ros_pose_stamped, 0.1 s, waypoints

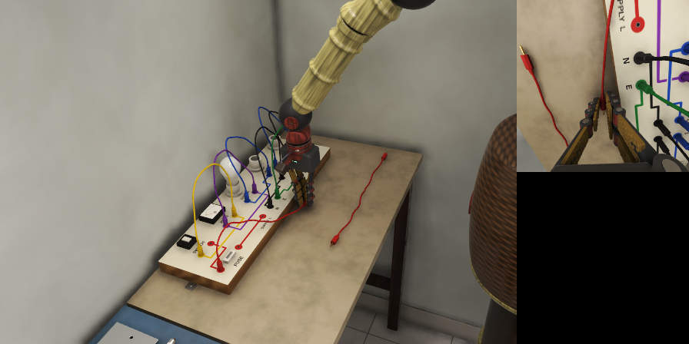R 624 -20 32, -1 -11 -99, 99 -15 1, 12. Base. Camera 145 1004 878, 43 -71 -55, -88 -46 -9
pose: {position: {x: 0.6238, y: -0.0205, z: 0.0324}, orientation: {x: 0.759, y: 0.649, z: -0.039, w: 0.037}}
gripper: {position: 0.0116}
base: {forward: 0.0000, left: 0.0000, turn_left: 0.000}

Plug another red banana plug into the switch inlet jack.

pose: {position: {x: 0.6210, y: -0.0015, z: 0.0703}, orientation: {x: 0.776, y: 0.631, z: 0.005, w: -0.003}}
gripper: {position: 0.0001}
base: {forward: 0.0005, left: 0.0002, turn_left: 0.000}
